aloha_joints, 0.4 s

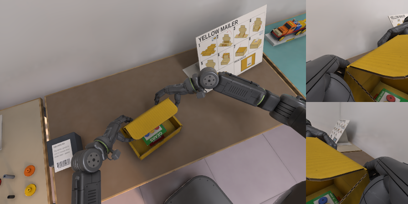R joints 32 36 -38 94 83 -50 2, 528 -74 160, -18 61 -78, 85 49 19, 61, tips 12 2 104, 18 76 105, 3 75 105, -10 76 102, -23 77 91. L joints 30 37 -35 94 85 -51 -1, 529 94 159, -18 -60 -78, -85 49 -19, 60, tips 12 -3 104, 18 -77 106, 4 -76 105, -10 -76 102, -23 -76 91. Torso joints 773. Base. Camera 296 134 793, 39 -25 -89, -59 -81 -3
[0.530, 0.652, -0.613, 1.637, 1.485, -0.897, -0.019, 0.75, 0.012, -0.003, 0.104, 0.018, -0.077, 0.106, 0.004, -0.076, 0.105, -0.010, -0.076, 0.102, -0.023, -0.076, 0.091, 0.557, 0.634, -0.665, 1.647, 1.451, -0.865, 0.027, 0.75, 0.012, 0.002, 0.104, 0.018, 0.076, 0.105, 0.003, 0.075, 0.105, -0.010, 0.076, 0.102, -0.023, 0.077, 0.091, 0.773, 0.000, 0.000, 0.000]

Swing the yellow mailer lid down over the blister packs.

[0.338, 0.639, -0.532, 1.635, 1.612, -0.755, -0.338, 0.73, 0.013, -0.004, 0.104, 0.018, -0.075, 0.106, 0.004, -0.076, 0.105, -0.010, -0.076, 0.102, -0.023, -0.077, 0.091, 0.370, 0.629, -0.594, 1.649, 1.578, -0.714, -0.286, 0.73, 0.015, 0.004, 0.105, 0.018, 0.076, 0.105, 0.003, 0.075, 0.105, -0.010, 0.076, 0.102, -0.023, 0.077, 0.091, 0.773, 0.000, 0.000, 0.000]
